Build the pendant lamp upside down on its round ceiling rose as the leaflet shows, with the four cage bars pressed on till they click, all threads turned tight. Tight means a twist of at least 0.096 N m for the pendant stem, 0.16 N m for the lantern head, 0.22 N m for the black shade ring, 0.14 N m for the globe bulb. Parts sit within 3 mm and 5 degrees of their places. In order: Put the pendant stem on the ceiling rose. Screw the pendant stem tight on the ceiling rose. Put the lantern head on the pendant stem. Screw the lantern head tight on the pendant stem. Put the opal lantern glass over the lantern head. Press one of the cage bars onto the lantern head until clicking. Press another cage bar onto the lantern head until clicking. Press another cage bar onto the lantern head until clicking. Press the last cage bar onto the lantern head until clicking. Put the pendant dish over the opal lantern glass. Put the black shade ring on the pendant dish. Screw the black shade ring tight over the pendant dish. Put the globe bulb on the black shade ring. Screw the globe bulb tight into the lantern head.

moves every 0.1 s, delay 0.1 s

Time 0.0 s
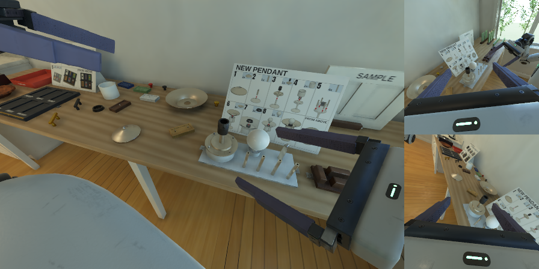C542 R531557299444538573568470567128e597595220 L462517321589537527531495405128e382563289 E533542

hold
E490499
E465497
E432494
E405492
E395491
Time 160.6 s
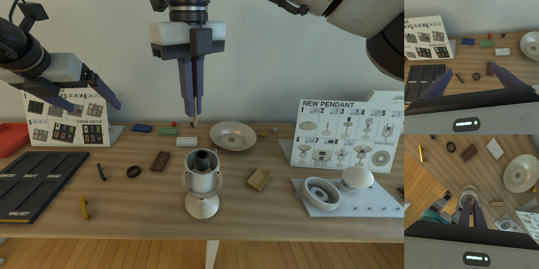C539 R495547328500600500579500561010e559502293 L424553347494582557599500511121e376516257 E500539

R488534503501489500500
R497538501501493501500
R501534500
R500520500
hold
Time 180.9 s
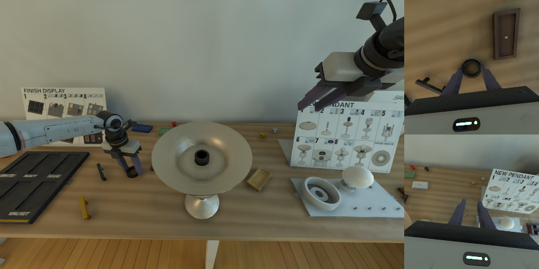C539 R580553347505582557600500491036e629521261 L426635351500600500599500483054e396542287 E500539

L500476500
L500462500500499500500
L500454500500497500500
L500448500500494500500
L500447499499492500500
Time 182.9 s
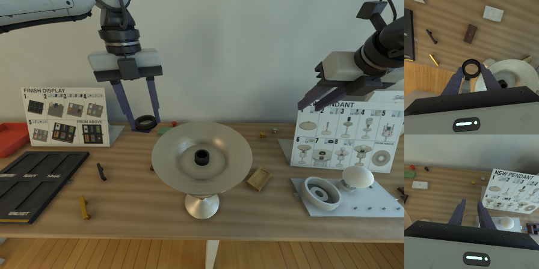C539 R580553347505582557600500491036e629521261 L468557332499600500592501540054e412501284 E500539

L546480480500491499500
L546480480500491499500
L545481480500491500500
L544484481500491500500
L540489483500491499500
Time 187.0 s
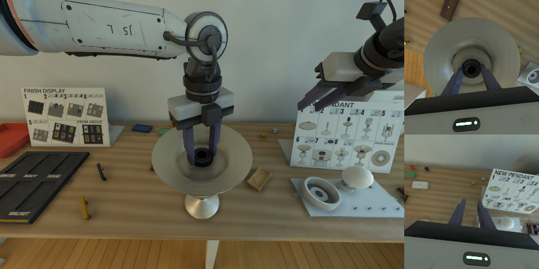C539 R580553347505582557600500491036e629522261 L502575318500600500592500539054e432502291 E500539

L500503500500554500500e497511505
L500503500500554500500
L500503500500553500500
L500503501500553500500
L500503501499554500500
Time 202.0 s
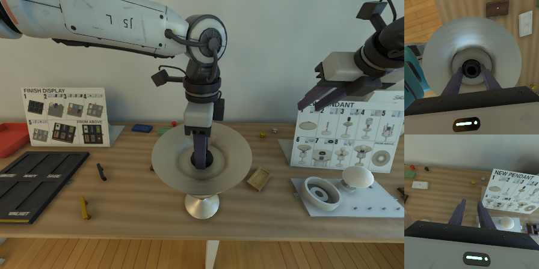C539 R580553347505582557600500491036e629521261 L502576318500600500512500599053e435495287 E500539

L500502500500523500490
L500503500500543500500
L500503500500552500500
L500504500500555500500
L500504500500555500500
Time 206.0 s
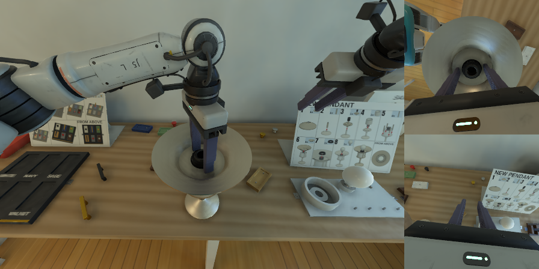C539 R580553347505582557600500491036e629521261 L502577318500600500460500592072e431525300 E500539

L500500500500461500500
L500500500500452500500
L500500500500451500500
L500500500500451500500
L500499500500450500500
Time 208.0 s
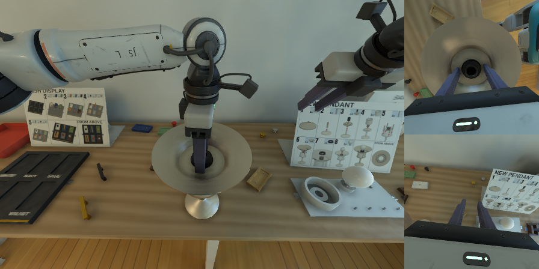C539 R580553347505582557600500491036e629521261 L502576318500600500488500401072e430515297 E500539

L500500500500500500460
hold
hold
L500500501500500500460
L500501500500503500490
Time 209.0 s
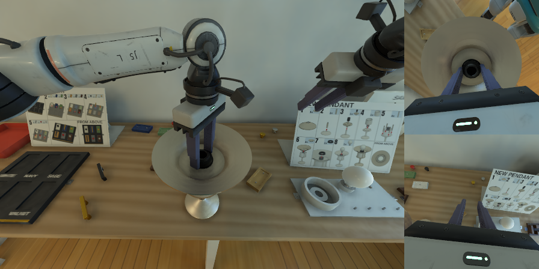C539 R580553347505582557600500491036e629522261 L502577318500600500438500421053e430518298 E500539

L500507500500548500500e498508502
L500507500500548500500
L500507500500547500500
L500507500500547500500
L500507500500547500500
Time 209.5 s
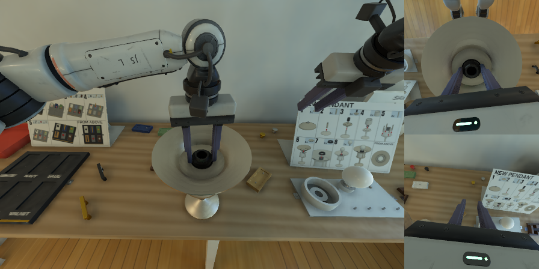C539 R580553347505582557600500491036e629522261 L502577318500600500400500498053e430521299 E500539

L499507500500547500500
L499507500500544500500
L499507500500528500500
hold
L499507500500502500500
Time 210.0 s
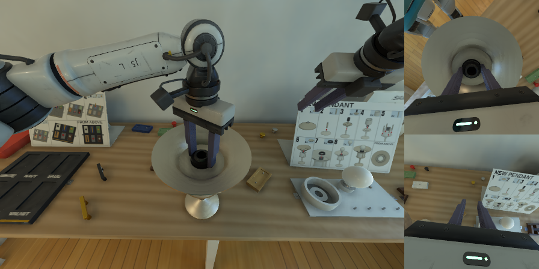C539 R580553347505582557600500491036e629522261 L502577318500600501421500562053e430524300 E500539

hold
L499507500500501500500
L499507500500504500500
L499507500500506500500
L499507500500505500500
hold
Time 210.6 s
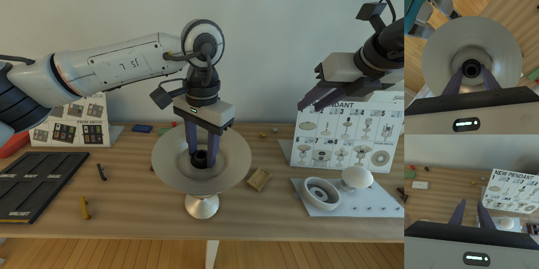C539 R580553347505582557600500491036e629522261 L502577318500600501424500566053e430524300 E500539

hold
L499507500500505500500
L499507500500507500500
L499507500500505500500
hold
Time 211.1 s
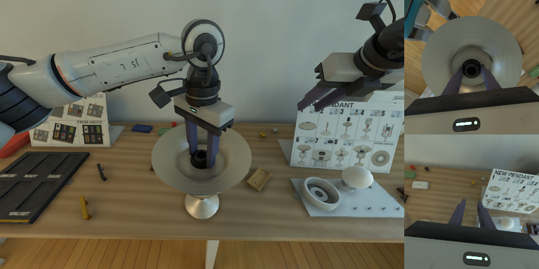C539 R580553347505582557600500491036e629522261 L502577318500600501428500569053e430524300 E500539

hold
L499507500500505500500
L499507500500508500500
L499507500500507500500
hold
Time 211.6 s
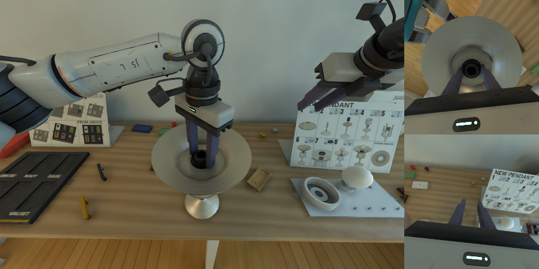C539 R580553347505582557600500491036e629522261 L502577318500600501431500573053e430525300 E500539

hold
R518512497495504503540 L499503500
R536523493491508505540 L499501500500502500526
R544528490489509506540 L500500500
R543527490489509506540 L499497500500498500500
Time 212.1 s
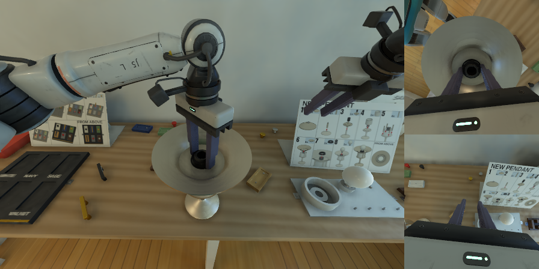C539 R588558346505586551599503485040e631524258 L502577318500600500433500575053e431524300 E500539

R542527490489510506540 L499485500500480500500
R543526490489510505530 L500472500500461500500e503471493
R543526489489510504500 L501466500500452500500e503462489
R543526489489510504500 L499465500500451500500e503467488
R543526490489510503500 L494469503503451499500e497475489
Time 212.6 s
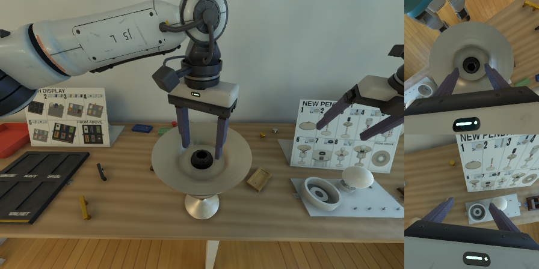C539 R611573340503595531593509466110e635530252 L502567318500600501406500534079e431514297 E500539

R542526490489510503500 L487475506506451499500e489478488
R542525490489510502500 L476484510508451497500e478483487
R542525490489511502500 L466492513509452496500e468489486
R539526491489511501500 L460497516509452495500e464493485
R534526492490509500500 L458499516509452493500e463495484
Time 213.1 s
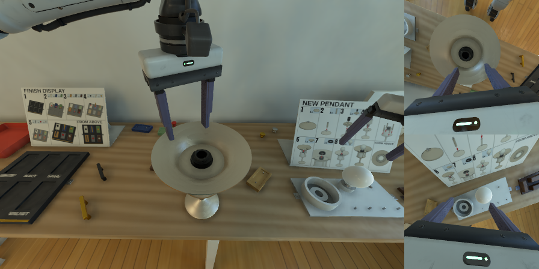C539 R635586335500600510584505447110e634532254 L492555322499599512416506446079e423503290 E500539

R522529495494505500500 L457500516510452492500e463498482
R510528498498502499500 L457500516510453490500e465500481
R504518499 L457499516510453488500e466502480
L457499516510453487500e468504480
L457499516510454485500e469507480
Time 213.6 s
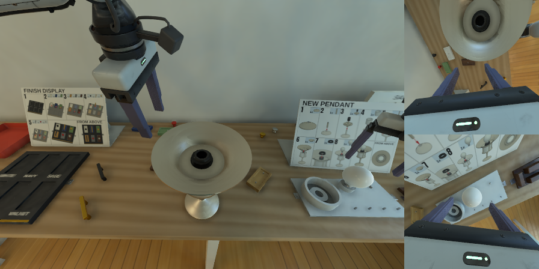C539 R645600332500600499579500439110e633535258 L469554331498596529493529405079e403502280 E500539

L457499516510455484500e469513481
L457499516510456482500
L457499516510456481500
L457498516511456479500
L458499516511457478500
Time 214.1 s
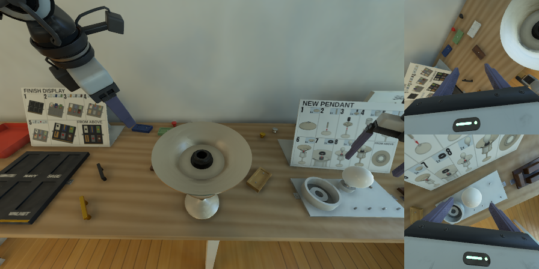C539 R645600332500600500579500439110e633535258 L445554340496590544575532442079e386509269 E500539

L457499516511459476500
L460499515510462477500
L476499509506476486500
L492500503
L500500500501499500500
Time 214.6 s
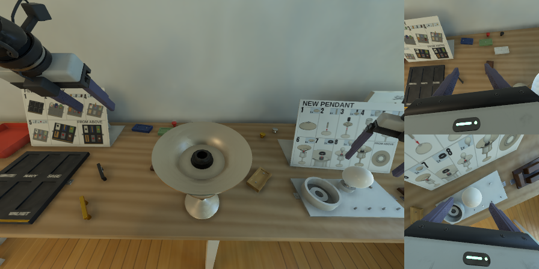C539 R646600332500600500579500439110e633535258 L425553347495582557600500509079e376518259 E500539

hold
hold
R500512500
R500525500
R500530500
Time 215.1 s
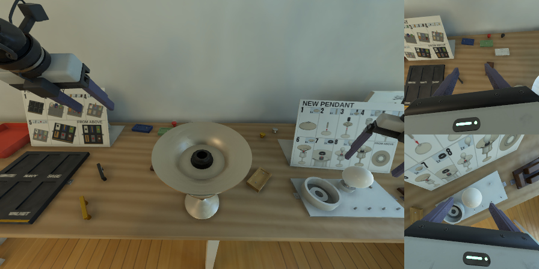C539 R645602332500600500579500439110e633536258 L424553347494582557599500510079e376519258 E500539

R500528500
R500527500
R500525500
R500521500
R500515500
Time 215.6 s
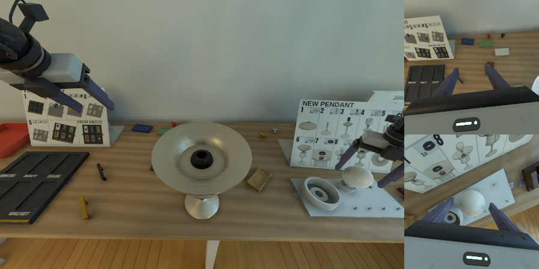C539 R645617332500600500579500439110e633540259 L424553347494582557600500510079e376519258 E500539

R500508500
hold
hold
R501499500500500501464
hold
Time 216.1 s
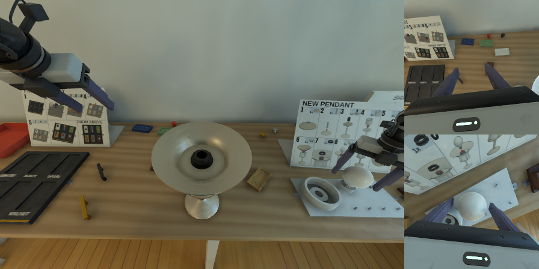C539 R645622332500600500579500439110e633541259 L424553347494582557600500510079e376519258 E500539

R500500500500500500500
hold
hold
hold
hold
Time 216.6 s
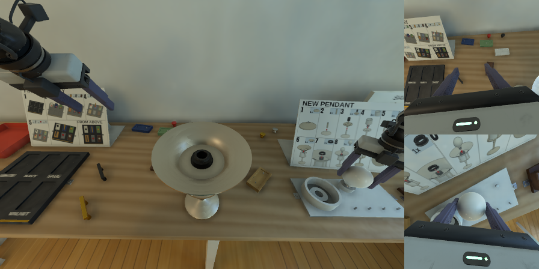C539 R646622332500600500579500439079e633541259 L424553347494582557600500510079e376519258 E500539

hold
R500489500500500500495
R500478500e501490497 Le500500500
R499471500
R497468500500499500500
R488466500500492500500
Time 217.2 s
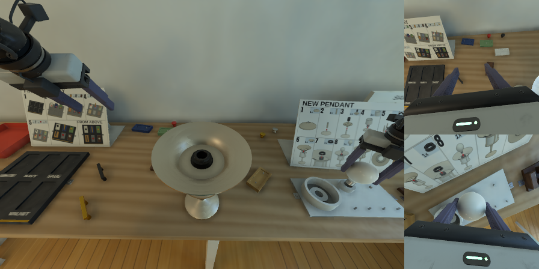C539 R645614332500600500579500439079e633538258 L424553347494582557599500510079e376519258 E500539

R477465500500485500500
R465469500500478500500
R456473499499473500500
R453475499499470500500
R452476500499470501500
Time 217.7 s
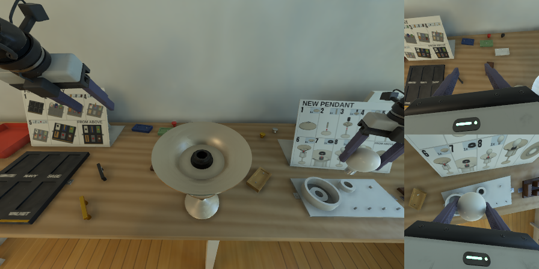C539 R631596332501600501594500467079e634534257 L424553347494582557599500510079e376519258 E500539

R452476500499470501500
R452476500500470501500e493489511
R453476500500470501500e491486513 Le500496498
R453475499499470500500
R453476499499470500500
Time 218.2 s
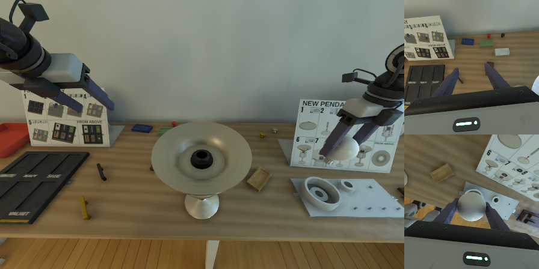C539 R602582332500600500595500530079e629527264 L424553347494582557599500510079e376518258 E500539

R453476500500470501500
R453476500500471501500 L500500500
R453475499500471500500
R453475500500470500500
R452476500499470501500e475483521
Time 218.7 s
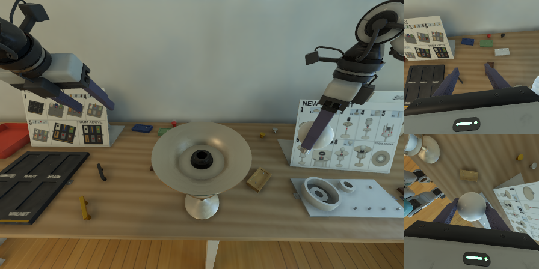C539 R579569331500600500568499573079e621522273 L424553347494582557600500510079e376518258 E500539

R453476500499470501500e473479518
R453476500500470500500e471476515
R453476500501471500500e469473512
R453475499501471500500e467475511
R453475499500470501500e464477510
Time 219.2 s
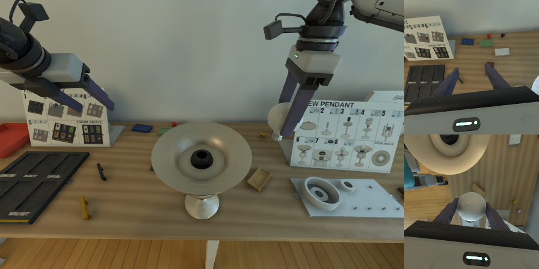C539 R553556331500600500517500598079e606510282 L424553347494582557599500510079e376517258 E500539

R453476500500470501500e461478509
R453476500500471500500e459478507
R453476500500470500500e457480505
R455479500501470501500e458487505
R459486500501471501500e462491502
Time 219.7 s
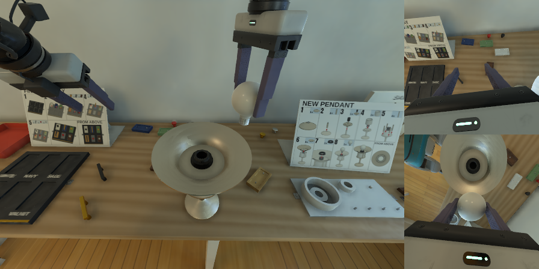C539 R527543331500600499461501592079e583498287 L424553347494582557599500510079e376518258 E500539

R469501498500472500500e475495501
R480516496500476500500e491502504
R486524492500486501500e502507505
R488522489500495501500
R492512491
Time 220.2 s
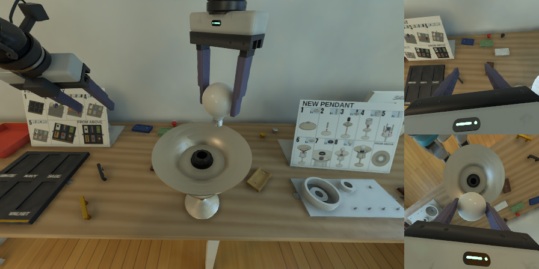C539 R511546328500600500424500565079e572497289 L424553347494582557600500510079e376518258 E500539

hold
hold
hold
R500500500
hold
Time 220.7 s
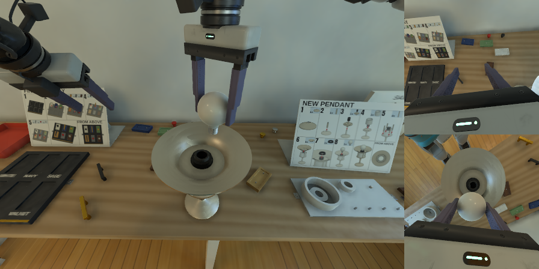C539 R509548326500600500424500565079e573497289 L424553347494582557600500510079e376517258 E500539

R500501500
hold
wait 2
R495504493500482500500
R489508487500464500500
R487510485501458500500
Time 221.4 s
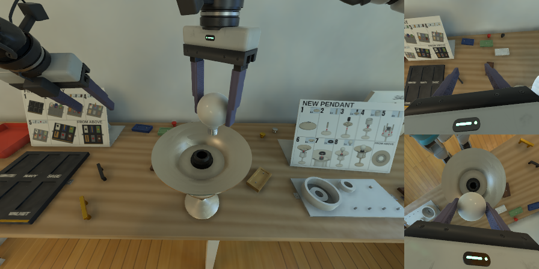C539 R509549325500600500418500557079e573498290 L424553347494582557600500510079e376517258 E500539

R487511485500459500500e497507505
R490512487500465500500
R492513490499473500500
R496512495499485500500
R498511498500495500500
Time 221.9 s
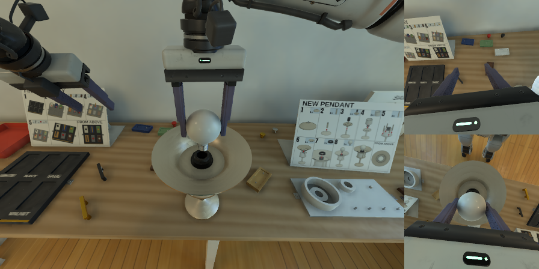C539 R503556318500600500400500491079e572503293 L424553347494582557600500510079e376518258 E500539

R500509500
R500507500
R500506500
R500507500
R500507500
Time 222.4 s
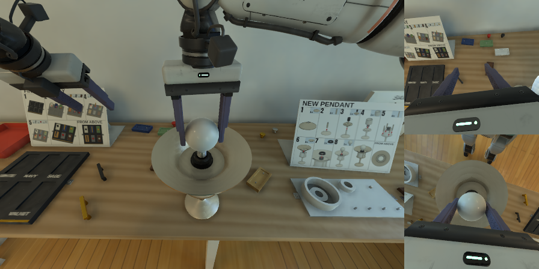C539 R502560317500600500401500487079e572505294 L424553347494582557600500510079e376518258 E500539

R500506500
hold
hold
hold
R500503500500522500500
R500503500500545500500e500490495
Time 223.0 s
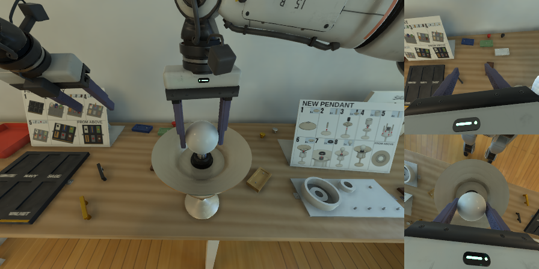C539 R502562318500600500401500487079e573506294 L424553347494582557600500510079e376518258 E500539

R500503500500553500500
R500503500500554500500
R500503500500554500500e499489493
R500503500500554500500
R500503500500554500500
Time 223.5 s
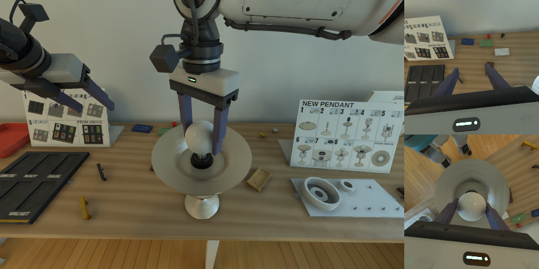C539 R502562318500600500430500572079e572500291 L424553347494582557600500510079e376518258 E500539

R500503500500554501500e498487492
R500503500500554501500
R501503500500555500500
R501503500500555500500e495486490
R500503500500554500500
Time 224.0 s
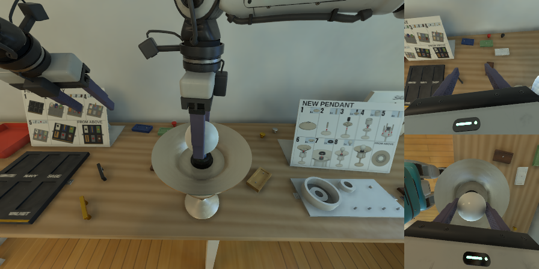C539 R502562318500600500535500594079e570492285 L424553347494582557600500510079e376518258 E500539

R500503500500554500500
R500503500499554500500e491486489
R500503500499554500500
R500503499500554500500
R500503499500554500500
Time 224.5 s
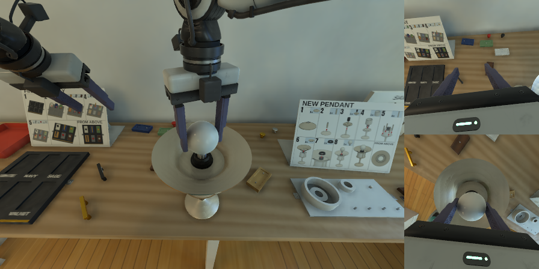C539 R502563318500600500595500530079e567486281 L424553347494582557600500510079e376518258 E500539

R500503500499554500500
R500503500499554500500e486488485
R500503500500555500500e489490488
R500503500500555500500e494495494
R500502500500554500500e499499499
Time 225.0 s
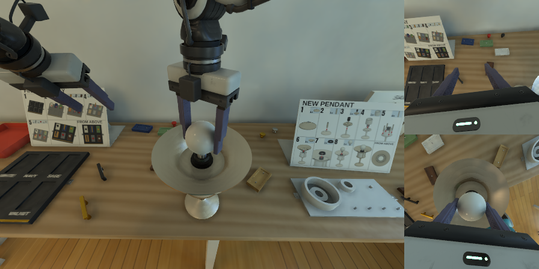C539 R502563318500600500576500435079e561480274 L424553347494582557599500510079e376518258 E500539

R500501500500554500500e500500500
R500500500500550500500
R500500500500532500500
hold
hold
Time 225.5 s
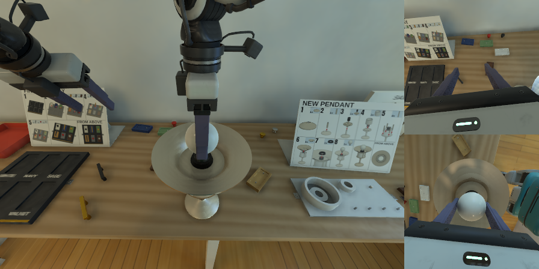C539 R502563318500600500498500400079e559478272 L424553347494582557600500510079e376517258 E500539

hold
R500499500500500500514
hold
hold
hold
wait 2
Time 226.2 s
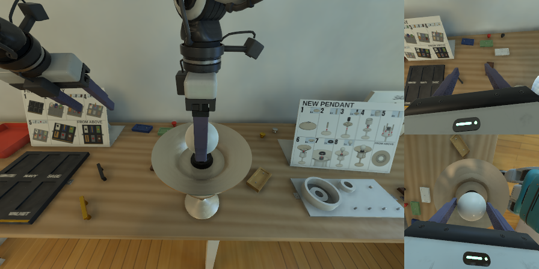C539 R502563318500600500497500400093e559478272 L424553347494582557600500510079e376517258 E500539

R500501500500488500500
R500501500500467500500
R500500500500453500500
R500500500500449500500
R500500500500448500500
